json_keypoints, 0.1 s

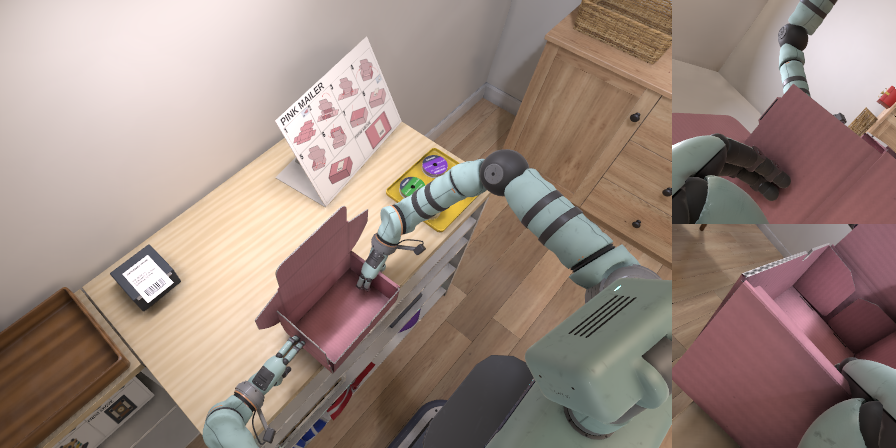R 497 -106 15, 0 0 -100, -2 100 0, 21, tips 13 22 105, 18 56 105, 4 56 105. L 477 181 101, 11 -72 -69, -10 68 -72, 64, tips 13 -1 105, 18 -77 105, 3 -77 105. Base. Camera 179 330 1131, 39 -38 -84, -72 -69 -2
{"right": {"points": [496.7, -106.3, 135.2, 497.4, -127.1, 15.2, 496.7, -85.8, 15.2], "thumb": [12.5, 22.4, 104.8], "index": [17.6, 56.4, 105.2], "middle": [3.6, 56.1, 104.8]}, "left": {"points": [463.2, 266.8, 184.0, 472.5, 209.5, 70.9, 480.9, 152.3, 131.7], "thumb": [13.0, -0.6, 104.7], "index": [17.6, -77.0, 105.4], "middle": [3.3, -77.2, 105.4]}, "base": [0.0, 0.0, 0.000]}

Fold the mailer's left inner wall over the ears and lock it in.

{"right": {"points": [496.8, -106.8, 128.2, 497.1, -127.7, 8.2, 496.4, -86.3, 8.1], "thumb": [12.5, 22.5, 104.8], "index": [17.6, 56.6, 105.2], "middle": [3.7, 56.3, 104.9]}, "left": {"points": [464.9, 239.5, 181.5, 474.7, 181.1, 69.1, 482.8, 124.5, 130.4], "thumb": [12.2, -0.4, 104.3], "index": [17.3, -77.4, 105.3], "middle": [3.4, -77.0, 105.0]}}
